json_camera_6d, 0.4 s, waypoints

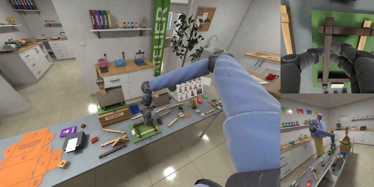R 53 251 864, 1 82 57, 39 52 -76, 10, tips 0 -17 176, 15 16 178, -15 16 178. Base. Camera 777, 0 -79 -61
{"arm": {"position": [0.053, 0.251, 0.864], "rotation": [0.922, -0.227, 0.312, 0.386, 0.525, -0.758], "gripper": 0.010, "thumb": [0.000, -0.017, 0.176], "index": [0.015, 0.016, 0.178], "middle": [-0.015, 0.016, 0.178]}, "base": [0.000, 0.000, 0.000]}

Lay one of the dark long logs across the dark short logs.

{"arm": {"position": [0.053, 0.252, 0.864], "rotation": [0.922, -0.227, 0.313, 0.386, 0.525, -0.758], "gripper": 0.019, "thumb": [0.000, -0.022, 0.175], "index": [0.015, 0.021, 0.177], "middle": [-0.015, 0.021, 0.177]}, "base": [0.000, 0.000, 0.000]}
